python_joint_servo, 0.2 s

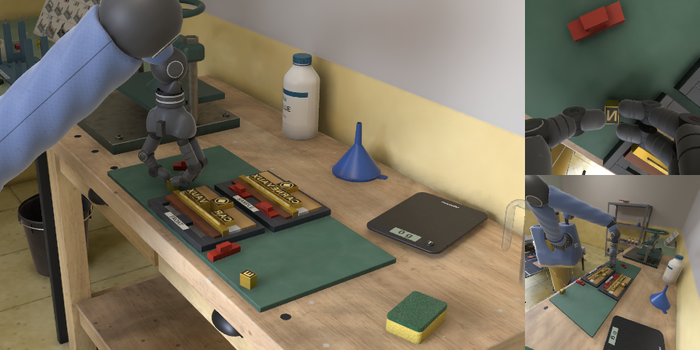R joints -17 134 23 121 -66 35 -128, 597 -424 912, -1 0 -100, 5 -100 0, 12, tips 0 -19 158, 15 16 160, -15 16 160. Torso joints 398. Base. Camera -680 -1281 1626, 81 41 -42, 45 -89 1
arm.servo_j([-0.298, 2.343, 0.409, 2.105, -1.153, 0.618, -2.242])
arm.gripper.move(0.012)
arm.move_thumb(0.000, -0.019, 0.158)
arm.move_index(0.015, 0.016, 0.160)
arm.move_middle(-0.015, 0.016, 0.160)
torso.move(0.398)
base.move(0.000, 0.000, 0.000)

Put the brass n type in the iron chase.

arm.servo_j([-0.293, 2.345, 0.408, 2.103, -1.156, 0.624, -2.246])
arm.gripper.move(0.007)
arm.move_thumb(0.000, -0.016, 0.157)
arm.move_index(0.015, 0.015, 0.159)
arm.move_middle(-0.015, 0.013, 0.159)
